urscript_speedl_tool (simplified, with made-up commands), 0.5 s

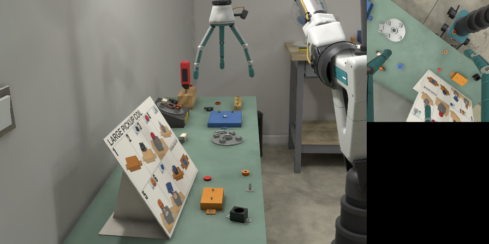R 112 270 1364, 0 100 0, -5 0 -100, 175, tips 0 -96 200, 83 48 200, -83 48 200. Camera 583, -1 30 95, 100 5 0

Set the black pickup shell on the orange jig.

speedl(in_tool([-0.013, -0.038, 0.032, -0.08, -0.08, -0.09]), a=5)
rq_move(30)
set_thumb([0.000, 0.027, 0.000])
set_index([-0.023, -0.014, 0.000])
set_middle([0.023, -0.014, 0.000])
